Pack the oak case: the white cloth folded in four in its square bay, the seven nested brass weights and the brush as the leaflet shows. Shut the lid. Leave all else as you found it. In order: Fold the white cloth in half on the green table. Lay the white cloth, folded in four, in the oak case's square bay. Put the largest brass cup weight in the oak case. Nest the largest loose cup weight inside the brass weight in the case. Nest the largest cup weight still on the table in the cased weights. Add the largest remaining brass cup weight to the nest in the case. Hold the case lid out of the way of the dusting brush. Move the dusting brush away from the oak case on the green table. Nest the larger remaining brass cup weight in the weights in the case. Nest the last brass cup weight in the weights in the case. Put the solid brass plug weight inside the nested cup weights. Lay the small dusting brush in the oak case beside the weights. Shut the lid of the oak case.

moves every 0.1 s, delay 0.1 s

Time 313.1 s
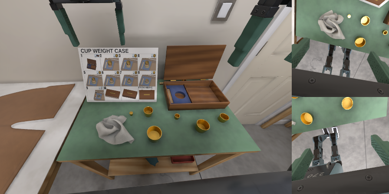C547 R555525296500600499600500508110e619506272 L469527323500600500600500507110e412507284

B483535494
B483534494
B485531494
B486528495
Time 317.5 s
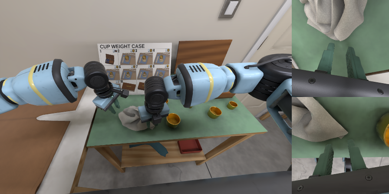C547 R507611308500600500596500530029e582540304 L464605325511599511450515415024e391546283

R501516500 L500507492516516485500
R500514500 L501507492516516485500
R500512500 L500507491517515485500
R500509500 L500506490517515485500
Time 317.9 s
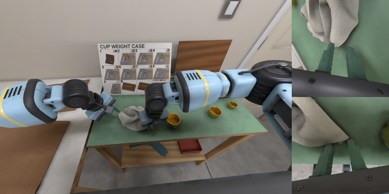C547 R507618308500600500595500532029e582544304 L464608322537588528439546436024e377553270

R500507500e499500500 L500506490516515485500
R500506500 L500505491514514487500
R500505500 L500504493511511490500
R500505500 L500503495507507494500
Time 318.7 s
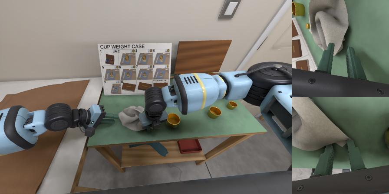C547 R507621309500600501594500533028e581545304 L464611317565567536442575468024e366560253

L500500500
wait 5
L501501501
hold
hold
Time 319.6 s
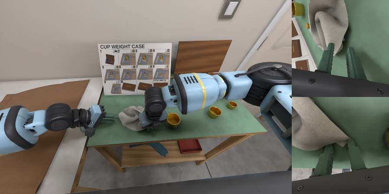C547 R507621309500600500595500533028e581545304 L464611317565567536442575468024e366560253

hold
R501504499 L504503503
R501505499 L508507505
L509508506
R501505498 L508508506
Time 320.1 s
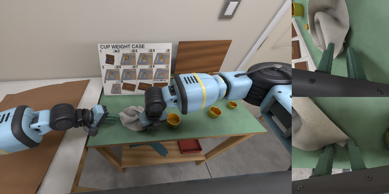C547 R507621309500600500595500532028e581545304 L466613318565567536442575468024e367561255

L508508506
R501506498 L508507506
L505504504
hold
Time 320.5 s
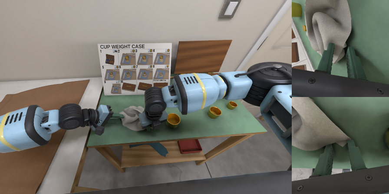C547 R507621309500600501595500532028e581545304 L469616321565567536442575468024e370564259

L500500500499500500500
hold
hold
hold
L502501501
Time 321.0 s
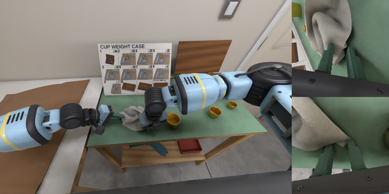C547 R507621309500600501595500532028e581545304 L470616321565567536442574467024e370564259

L503502502
L503502502
hold
hold
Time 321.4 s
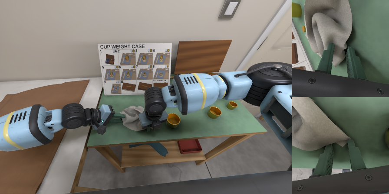C547 R507621309500600501595500532028e581545304 L471617321565567536442574467024e371565260

hold
R501506498499500500492 L500500500500500500492
hold
L500500501500500500493
R501506498498500501492
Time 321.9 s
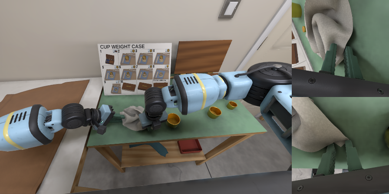C547 R507621309500600501595499532020e581545304 L471616321565567536442574467010e371565260

L500500501500500500496
R500506498499500500495 L500500500
L500500500500500500497
R500506498498500500497
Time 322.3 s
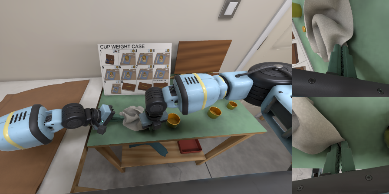C547 R507621309500600501595500532006e581545304 L471616321565567536442574467002e371565260

hold
hold
R500506498499499500500
R500506498499499500497
hold
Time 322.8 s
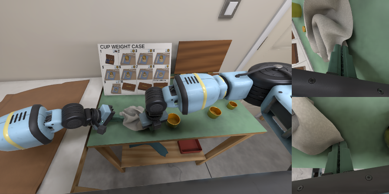C547 R507621308500600500595500532002e581545304 L471616321565567536442574467002e371565260

R500506498499500500500
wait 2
R502493499499495500500 L498491500499498501500
R504481499499489500500 L496482500498496501500
R504471501500487500500 L495476499497495502500e496485501
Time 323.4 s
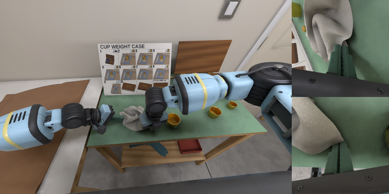C547 R508620308500600500594500535002e582545304 L470615321564568536441574466002e371564260

R504470501500486500500 L495476498496495502500
R504475501499481500500 L495477498495493503500
R503481501499476499500e504486498 L496479498493491503500
R502481502500473500500 L495478498490487505500
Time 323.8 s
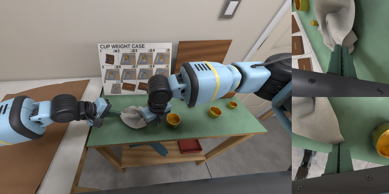C547 R509608308499600500583501556002e585539303 L468605320559572537442570457002e370558260

R502478502500472500500 L494475496488484506500
R504473501500471500500 L494470494488484506500
R504467502500471500500 L493464493488484506500
R503464501500471499500 L493461492488484507500
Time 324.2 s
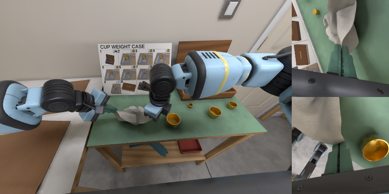C547 R511598309499600500553501585002e587534302 L465594319545582536449557435002e371551264

R502465500500471499500e502483497 L494461492488484507500
R502466500500471500500e502483496 L495461491488484506500e513469514
R502466500499471500500e502486496 L495461489488485506500e515466512
R501463500500470500500e500485497 L496459490489485506500e514467510
